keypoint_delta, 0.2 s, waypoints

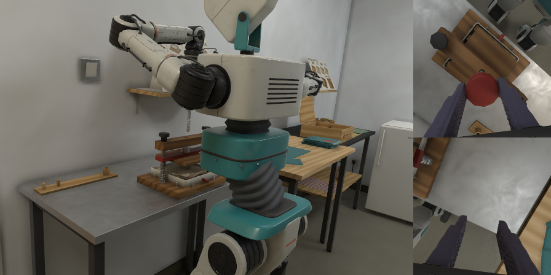R 168 214 1415, 0 100 0, 37 1 93, 50. L -54 142 1203, 0 100 -1, 15 -1 -99, 51. Base. Camera 450, 2 21 98, 100 -7 0

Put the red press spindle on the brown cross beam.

R500500500 L497510500499500509502500490
